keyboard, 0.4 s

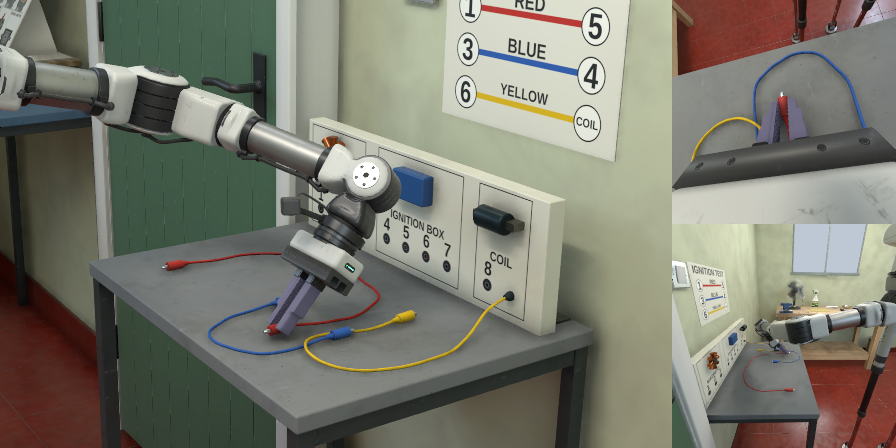R -62 584 1383, -54 76 -37, -56 0 83, 12. Base. Camera 1405, 1 31 95, 100 -2 0

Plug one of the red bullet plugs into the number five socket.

> d10 r42 w21 i7 q25 l6 x12
